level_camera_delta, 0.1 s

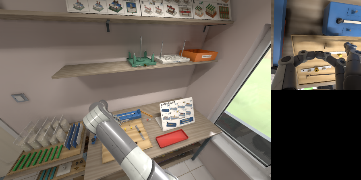R -256 804 603, 12 99 4, 95 -13 29, 0, tips 0 -13 157, 30 98 175, 0 7 159, -30 97 176. Base. Camera 886, 0 53 85, 100 0 0

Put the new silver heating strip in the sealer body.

R505466527501500500500t500504498i500497501m500492496r500500500 B500500500
